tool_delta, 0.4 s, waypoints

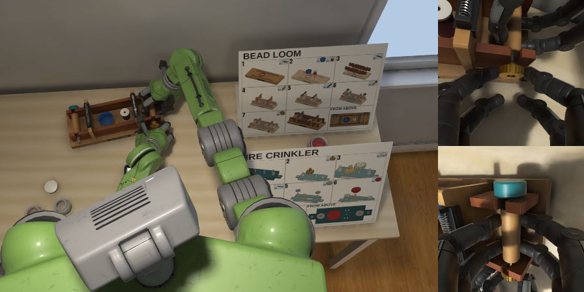R -212 1422 699, -48 87 -11, 84 50 20, 15, tips 18 -15 145, 18 16 146, -18 16 145, -18 -16 145. L -195 1433 624, 1 75 67, 95 -22 23, 25, tips 18 21 147, 18 -21 147, -18 -15 146, -18 15 146. Base. Camera 1469, 0 93 37, 100 0 0

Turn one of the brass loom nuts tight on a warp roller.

R498503504500500500485t500522489i500472486m500473488r500529485 L501502499473501477481t500485494i500522491m500519492r500481492 B500500500
